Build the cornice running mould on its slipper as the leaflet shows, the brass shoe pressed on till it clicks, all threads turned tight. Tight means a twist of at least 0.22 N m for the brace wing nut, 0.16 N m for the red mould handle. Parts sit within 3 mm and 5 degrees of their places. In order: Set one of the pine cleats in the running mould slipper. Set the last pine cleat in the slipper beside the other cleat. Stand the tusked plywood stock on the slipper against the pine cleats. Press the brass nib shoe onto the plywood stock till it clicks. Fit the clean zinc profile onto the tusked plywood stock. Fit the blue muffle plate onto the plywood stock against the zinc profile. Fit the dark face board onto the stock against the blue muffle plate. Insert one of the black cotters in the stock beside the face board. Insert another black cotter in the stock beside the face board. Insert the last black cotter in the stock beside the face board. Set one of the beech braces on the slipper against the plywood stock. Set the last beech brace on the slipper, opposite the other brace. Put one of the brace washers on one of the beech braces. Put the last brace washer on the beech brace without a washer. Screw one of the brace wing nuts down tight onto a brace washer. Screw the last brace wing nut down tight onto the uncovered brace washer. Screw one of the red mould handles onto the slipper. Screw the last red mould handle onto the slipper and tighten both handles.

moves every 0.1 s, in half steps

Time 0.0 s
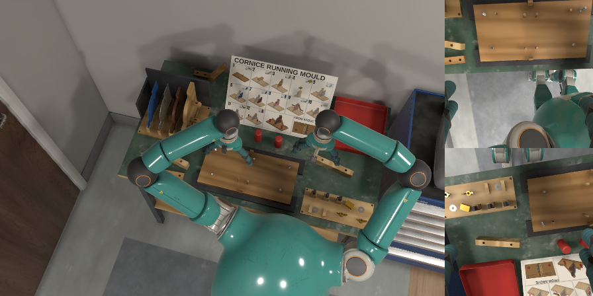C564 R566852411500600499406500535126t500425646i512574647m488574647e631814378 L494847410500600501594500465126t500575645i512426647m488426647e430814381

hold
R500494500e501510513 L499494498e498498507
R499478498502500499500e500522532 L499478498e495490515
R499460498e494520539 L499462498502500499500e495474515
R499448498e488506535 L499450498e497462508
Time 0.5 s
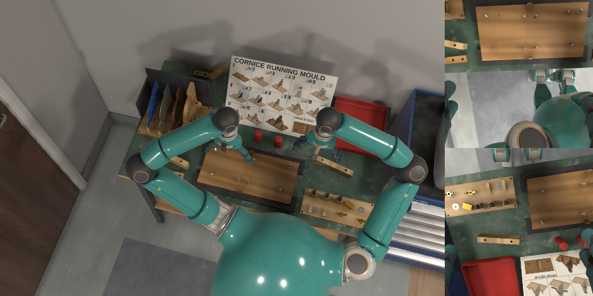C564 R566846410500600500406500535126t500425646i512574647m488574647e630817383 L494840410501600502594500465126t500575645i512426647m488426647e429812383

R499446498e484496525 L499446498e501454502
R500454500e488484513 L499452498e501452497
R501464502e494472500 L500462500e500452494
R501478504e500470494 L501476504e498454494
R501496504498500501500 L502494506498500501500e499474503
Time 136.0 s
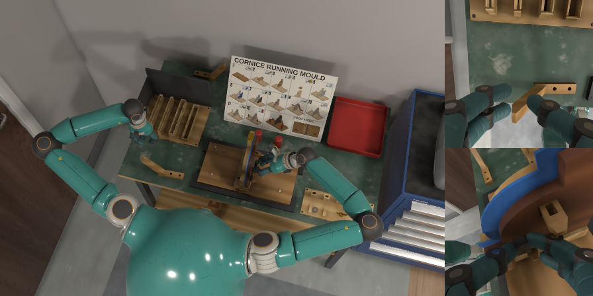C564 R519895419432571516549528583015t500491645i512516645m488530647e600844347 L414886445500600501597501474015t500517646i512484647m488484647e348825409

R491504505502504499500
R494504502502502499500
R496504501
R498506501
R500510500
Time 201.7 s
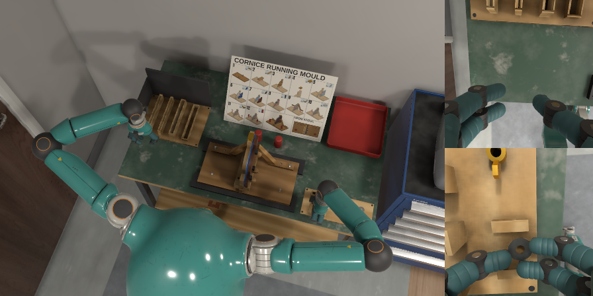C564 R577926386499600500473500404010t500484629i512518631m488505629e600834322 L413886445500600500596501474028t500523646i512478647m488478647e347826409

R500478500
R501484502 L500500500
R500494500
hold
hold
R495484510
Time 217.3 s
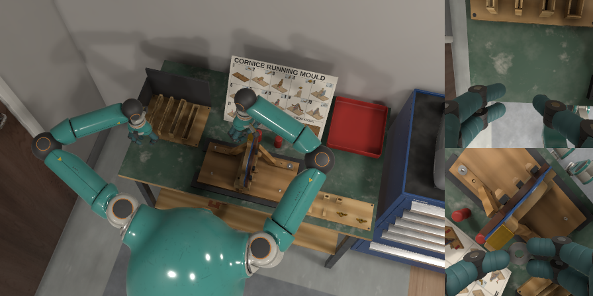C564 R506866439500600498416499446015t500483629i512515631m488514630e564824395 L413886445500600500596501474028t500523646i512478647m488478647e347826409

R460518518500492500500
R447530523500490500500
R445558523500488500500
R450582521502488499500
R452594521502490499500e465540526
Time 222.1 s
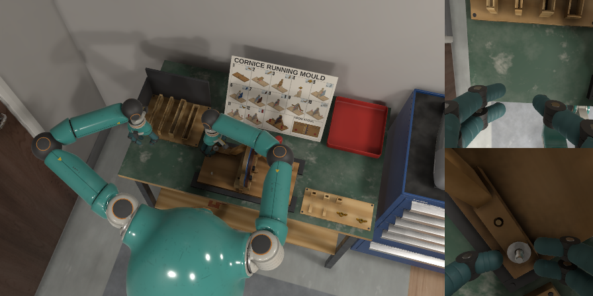C564 R478921452502600498429500430029t500476629i512523631m488522630e537853410 L413886445500600500596501474028t500523646i512478647m488478647e347826409

hold
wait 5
R500480500
R500462500
R500468500
hold
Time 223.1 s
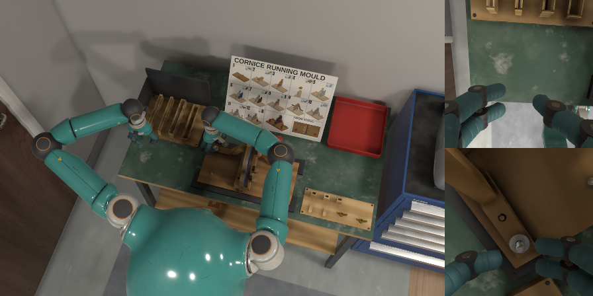C564 R478916452502600498429500430030t500476629i512523631m488523631e538850410 L413886445500600500596501474028t500523646i512478647m488478647e347826409

hold
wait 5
Rt500498502i500502502m500502502
Rt500491509i500513510m500513510
Rt500470517i500531517m500531517
Rt500459515i500539514m500539514
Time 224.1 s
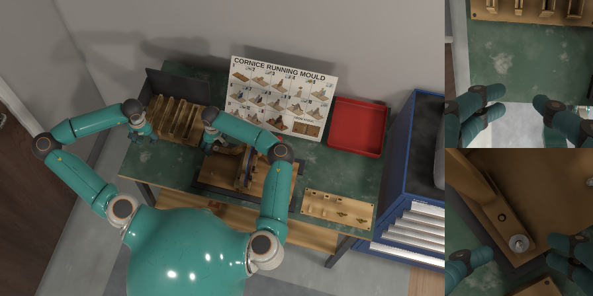C564 R478916452503600498429500430069t500458643i512543645m488543645e538850410 L413886445500600500596501474028t500523646i512478647m488478647e347826409

Rt500461506i500534506m500534506
Rt500477500
Rt500489498i500512499m500512499
Ri500507499
hold
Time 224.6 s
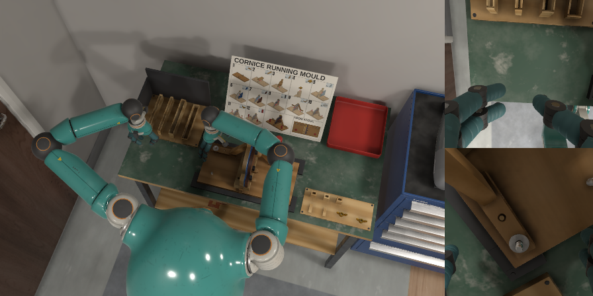C564 R478916452503600498429500430126t500426646i512574647m488574647e538850410 L413886445500600500596501474028t500523646i512478647m488478647e347826409

R505488496500504500500t500509500i500491500m500490500
R512464493500510500500t500512500i500488500m500488500
R521434488500516500500t500511499i500489499m500490499e527458492
R530412484500522500500t500508499i500491499m500491499e534448489
R535402480500526500500t500506500i500489500m500489500e537446486
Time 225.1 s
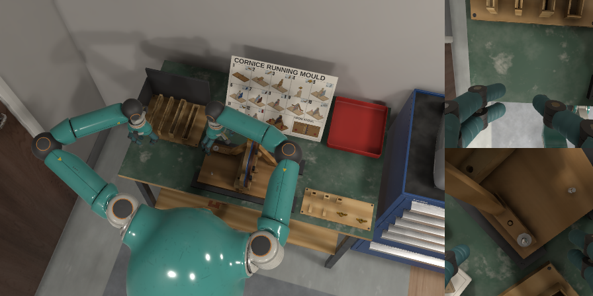C564 R483901449502600498420500440102t500440645i512559647m488559647e543843408 L413886445500600500596500474028t500523646i512478647m488478647e347826409

R537400479500528500500t500506500i500488500m500488500e536444482
R535398480500528500500t500506500i500488500m500488500e531442480
R535398480498528501500t500507500i500489500m500489500e526446479
R535400480498526501500t500507500i500488500m500488500e524450478
R535398480498526501500t500508500i500488500m500488500e522446474
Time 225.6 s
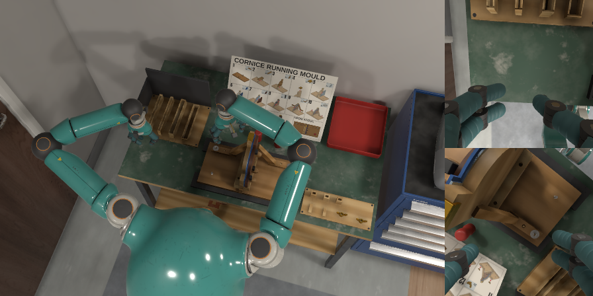C564 R493873443501600497407500463075t500449646i512541647m488541647e552828402 L413886445500600500596500474028t500523646i512478647m488478647e347826409

R544420475500534500500t500509500i500488500m500488500
R558456467500546500500t500509500i500488500m500488500
R572486459500554500500t500509500i500488500m500488500
R580504456498560501500t500511500i500488500m500488500
R583510453498564501500t500512500i500489500m500489500e576498441
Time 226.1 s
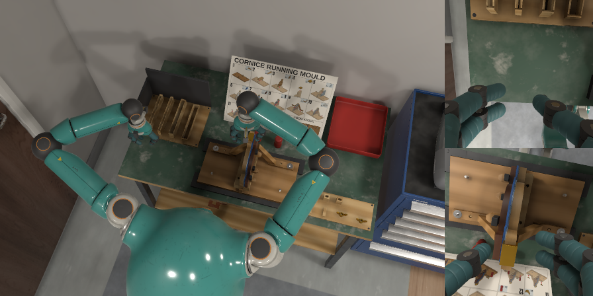C564 R511865433499600497400499510043t500463646i512524647m488524647e567822391 L413886445500600500596500474028t500523646i512478647m488478647e347826409

R581512454500564500500t500512500i500494500m500494500e573496433
R581516454500564500500t500512500i500496500m500496500e568500431
R581520454500564500500t500509500i500499500m500499500e564502426
R583530453498564501500t500503499i500496499m500496499
R583542453498564501500t500503500i500499500m500499500
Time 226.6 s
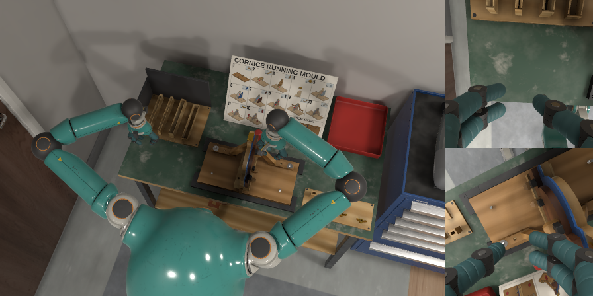C564 R533871421498600498424499565024t500477645i512518647m488518647e586823372 L413886445500600500596500474028t500523646i512478647m488478647e347826409

R583548453500564500500t500502499i500498499m500498499
R581550454499562498500t500506499i500497499m500497499
R581552454499562498500t500501500i500501500m500501500
R583552453500564500500t500502500i500498500m500499500
R583552453500564500500t500500501i500502501m500502501
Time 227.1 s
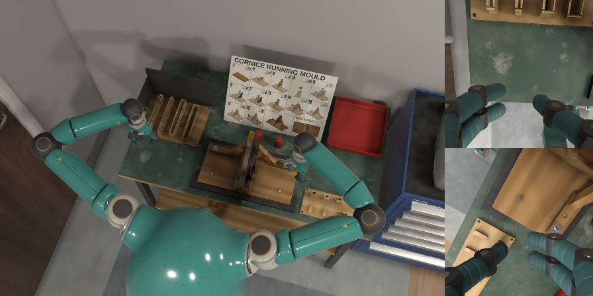C564 R555885408497600500473499596019t500480645i512516646m488516646e597827348 L413886445500600500596500474028t500523646i512478647m488478647e347826409

R583554453499564498500
R581552454499564498500
R581552454500564500500
R580552452500564500500
R582552451500564500500
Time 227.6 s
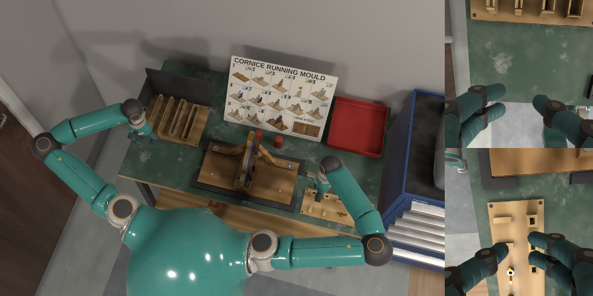C564 R577900395498600500533500594020t500480646i512518647m488518647e599829326 L413886445500600500596500474028t500523646i512478647m488478647e347826409

R583552453499564498500
R583552453499564498500
R579552455499562498500
R575550456500558500500
R565542462500550500500e496504478
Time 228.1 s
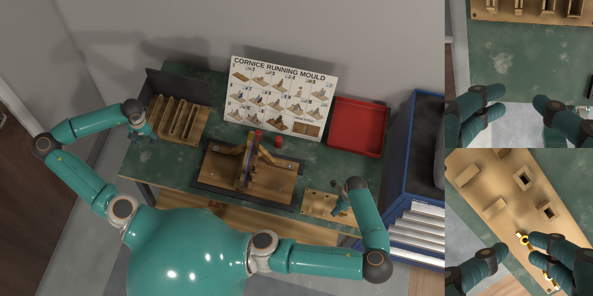C564 R598914383498600500579501561020t500480646i512518647m488518647e597827313 L413886445500600500596500474028t500523646i512478647m488478647e347826409

R549530472499540498500
R530518484499524498500
R513510491500510500500
hold
hold
hold
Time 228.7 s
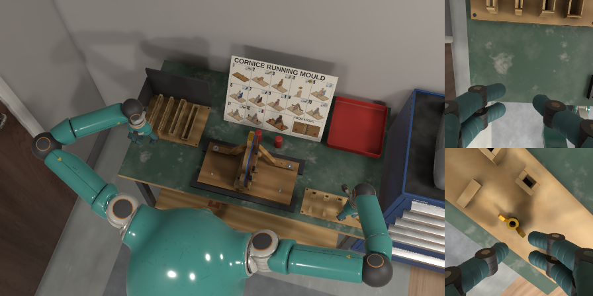C564 R604917380499600501588501548020t500480646i512518647m488518647e597828311 L413886445500600500596501474028t500523646i512478647m488478647e347826409

R500506504497498499500
R501514508
R500522506
R501526502500498500500
R502522499
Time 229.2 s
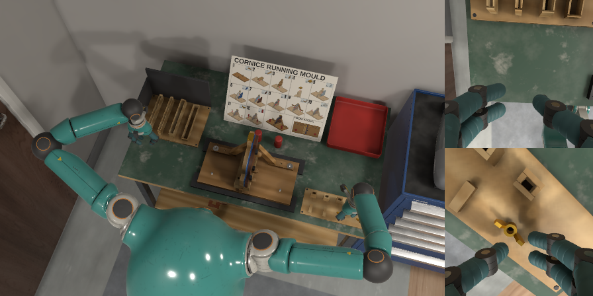C564 R604921381499600499587501549020t500480646i512518647m488518647e598829314 L413886445500600500596501474028t500523646i512478647m488478647e347826409

R500516500
R500508500
R500504500
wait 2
Rt500502501i500498501
Rt500507498i500495499
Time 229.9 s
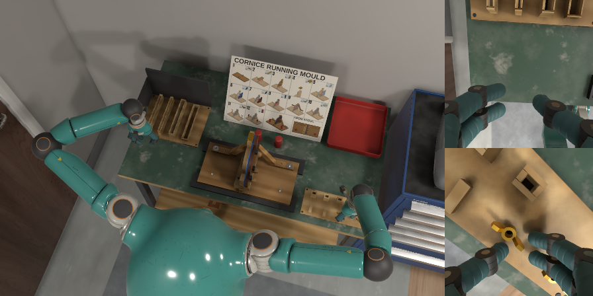C564 R604924381499600499587501549020t500481646i512518647m488518647e598829315 L413886445500600500596501474028t500523646i512478647m488478647e347826409

hold
Rt500507498i500495499
Rt500507497i500495498
Rt500506497i500495498
Rt500506497i500495498
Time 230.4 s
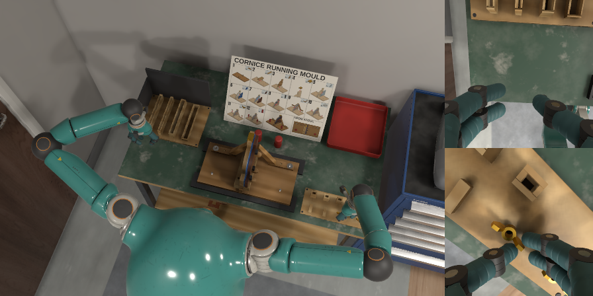C564 R604924381499600499587501549006t500491642i512510645m488518647e598829315 L413886445500600500596501474028t500523646i512478647m488478647e347826409

Rt500505498i500495498
Rt500504499
Rt500504499i500496498
hold
Rt500504499
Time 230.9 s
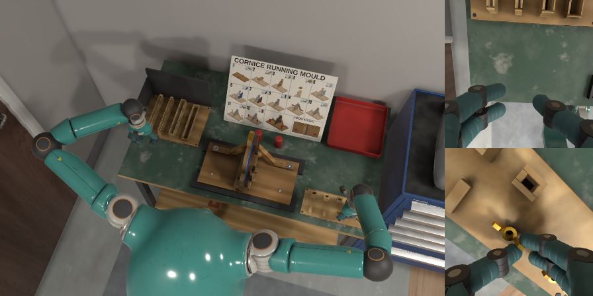C564 R604924381499600499587501549001t500495641i512508644m488518647e598829315 L413886445500600500596501474028t500523646i512478647m488478647e347826409

R500498500
R500492500
R500484500i500495498
R498474501
R498468501
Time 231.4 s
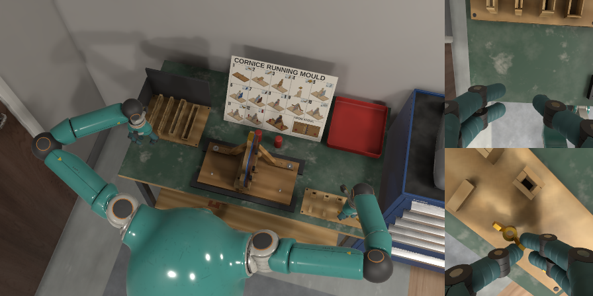C564 R604920381499600499587501549000t500496641i512509644m488518647e598829314 L413886445500600500596501474028t500523646i512478647m488478647e347826409

R501472502
R500482500
R500492500
hold
hold
hold
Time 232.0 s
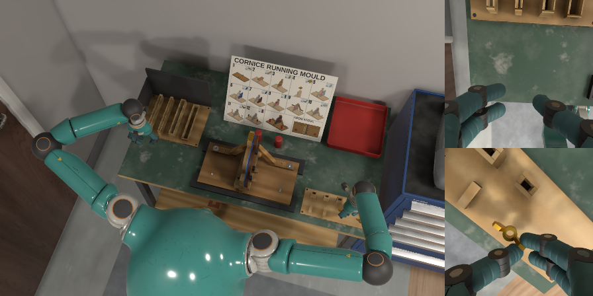C564 R604916381499600499587501549000t500496641i512509644m488518647e597828312 L413886445500600500596501474028t500523646i512478647m488478647e347826409

R492498507500486500500
R482494515502468499500
R474488523502452499500
R470486527502442499500
R468486529503438501500
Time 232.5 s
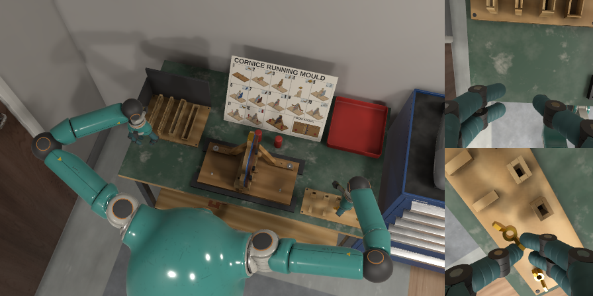C564 R599914386500600501567500575000t500496641i512509644m488518647e598828315 L413886445500600500596501474028t500523646i512478647m488478647e347826409

R468486529501438502500
R468486529501438502500
R467488532503438501500
R467488530503436501500
R468488529501436502500
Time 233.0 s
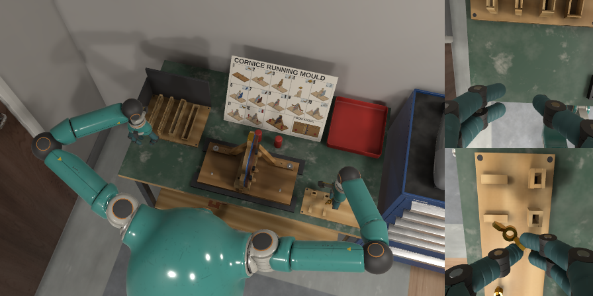C564 R590910394498600502513498599000t500496641i512509644m488518647e599830321 L413886445500600500596501474028t500523646i512478647m488478647e347826409

R468490529501438502500
R467492530501438502500
R468492529501438502500
R468492529501438502500
R468494529499438503500e500500539
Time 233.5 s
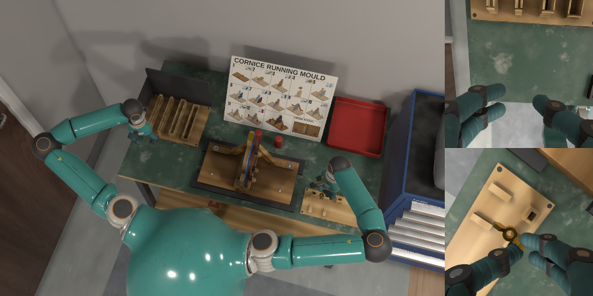C564 R581908402495600500456497590000t500496641i512509644m488518647e600832330 L413886445500600500596501474028t500523646i512478647m488478647e347826409

R467494530499438503500
R467494532501438502500
R468498529501438502500
R468500529499436503500
R467500530499436503500
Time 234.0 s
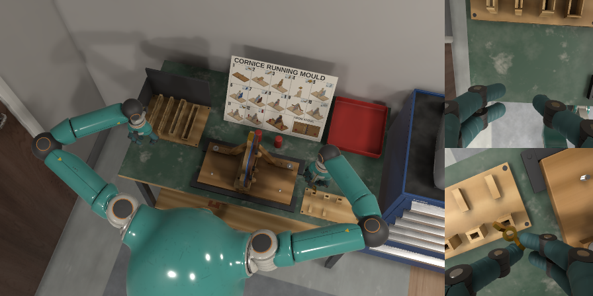C564 R573907410494600497414496550000t500496641i512509644m488518647e600833341 L413886445500600500596501474028t500523646i512478647m488478647e347826409

R467500530499438503500
R467500530498438501500
R468502529498438501500
R468504529500438500500e487506550
R467504530498438501500e486504548
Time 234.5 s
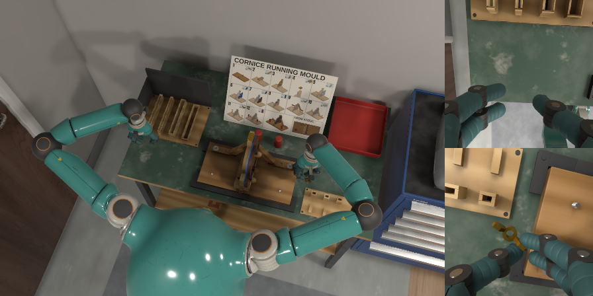C564 R564907417496600492400495494000t500496641i512509644m488518647e597835354 L413886445500600500596501474028t500523646i512478647m488478647e347826409

R465504531498438501500e483506550
R467506530498436501500e482508548
R467504530498436501500
R467508530498438501500
R467506530500440500500
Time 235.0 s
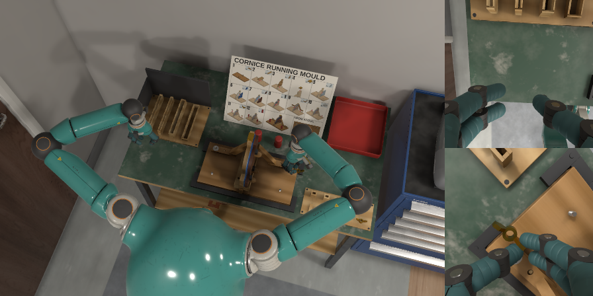C564 R555909426500599489421494440000t500496641i512509644m488518647e592838368 L413886445500600500596501474028t500523646i512478647m488478647e347826409

R468506527500440500500
R471506526499444498500
R477506519497456499500
R484504515500470500500
R492504507500486500500
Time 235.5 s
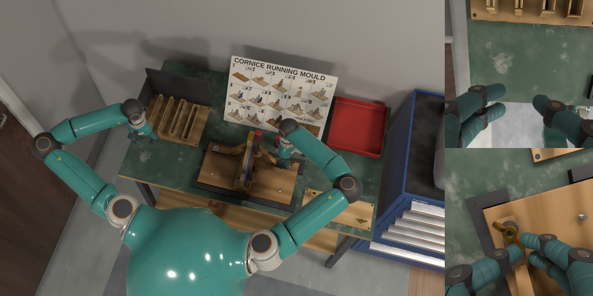C564 R548910432505599490455493411000t500496641i512509644m488518647e587840377 L413886445500600500596501474028t500523646i512478647m488478647e347826409

R496502501500496500500
hold
hold
R502504499
R502508499499502498500e500496500
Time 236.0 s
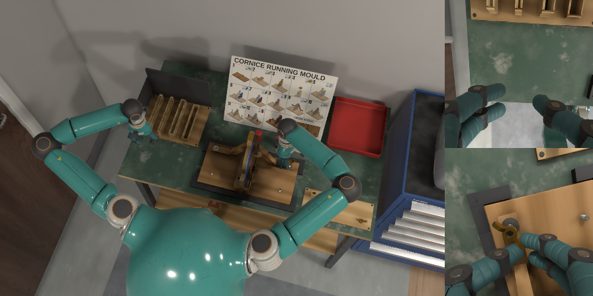C564 R548911432506599490457493410000t500496641i512509644m488518647e587841377 L413886445500600500596501474028t500523646i512478647m488478647e347826409

R502508499
R500504500
R500502500
hold
hold
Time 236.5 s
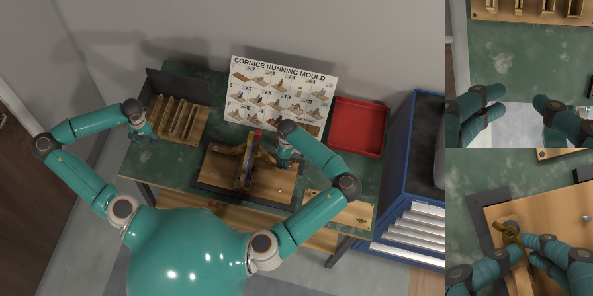C564 R548912432506599489456493411000t500496641i512509644m488518647e587840377 L413886445500600500596501474028t500523646i512478647m488478647e347826409

hold
R498502501
R499504503
R501506502
R500506500
R499508498
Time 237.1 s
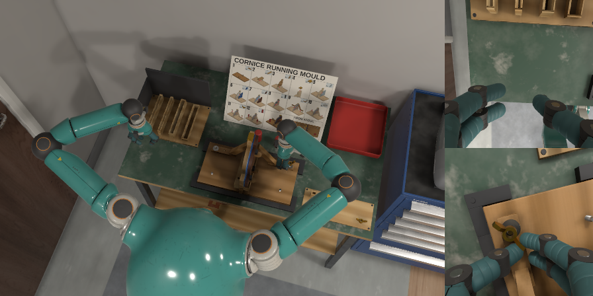C564 R548914432506599489456493411000t500496641i512509644m488518647e587841378 L413886445500600500596501474028t500523646i512478647m488478647e347826409

R500510500
R500510500
R501508502500506500500
R502504506500530500500
R502500510500556500500
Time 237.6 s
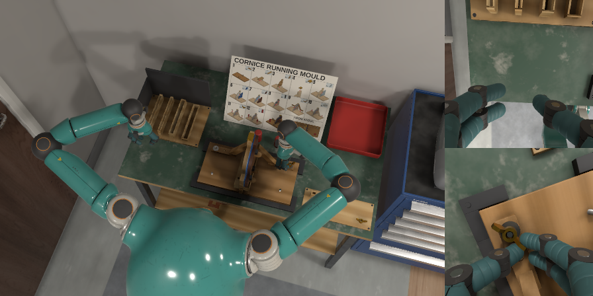C564 R548915433505599488443493418000t500497641i512509644m488518647e587842378 L413886445500600500596501474028t500523646i512478647m488478647e347826409

R502500512500568500500
R504502511500564500500e497496503
R503502507500540500500
hold
R500500500500502500500
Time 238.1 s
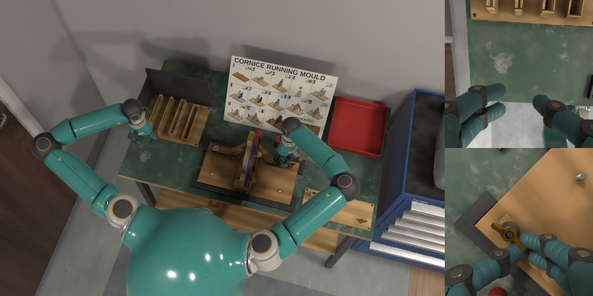C564 R548915434500599487417493445000t500496641i512509644m488518647e586842379 L413886445500600500596501474028t500523646i512478647m488478647e347826409

hold
R500500500502500499500i500496498
R500500500504500500500t500501500i500499500
R498500501509498501500t500499500i500501500m500501500
R498500501511498500500t500498500i500502500m500503500
R498502501509498501500t500496500i500503500m500504500
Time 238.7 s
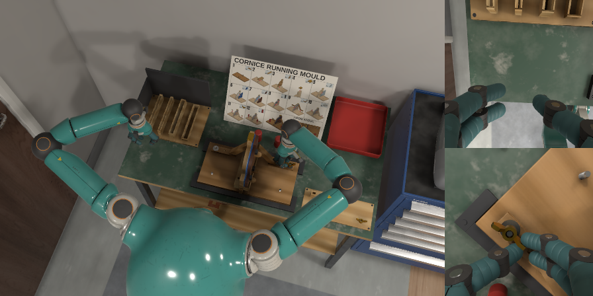C564 R548915434500600492417496444002t500495641i512510645m488518647e588842376 L413886445500600500596501474028t500523646i512478647m488478647e347826409

R501502502509498501500t500495500i500504500m500505500
R503500501509500501500t500483503i500514501m500510500
R504500500506500500500t500483503i500517501m500507500
R506500500504500500500t500485503i500513502m500503500
R507500497i500505501
